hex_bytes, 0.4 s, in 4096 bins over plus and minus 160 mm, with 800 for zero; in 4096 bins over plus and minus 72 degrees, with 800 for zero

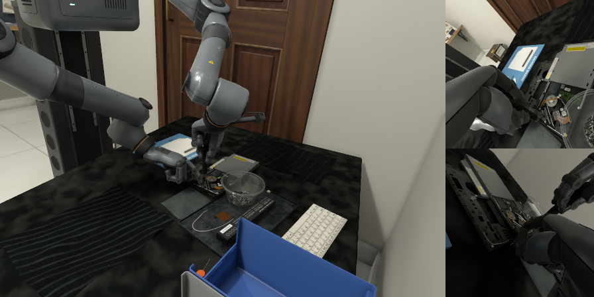R -95 450 655, 25 95 -16, 96 -27 -8, 0, tips 35 77 94, 30 110 120, 6 40 65, -13 37 60. L -19 342 649, -8 100 2, 41 5 -91, 7, tips 17 -34 123, 24 -57 124, 6 -59 124, -14 -43 56. Base. Camera 960, 3 44 90, 100 -7 0

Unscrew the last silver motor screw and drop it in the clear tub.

800800800800800800FFF8008008008008008008008008008008008007F77D880A7BE7DA44DFFF8028027EA800800800800800800800800800800800800
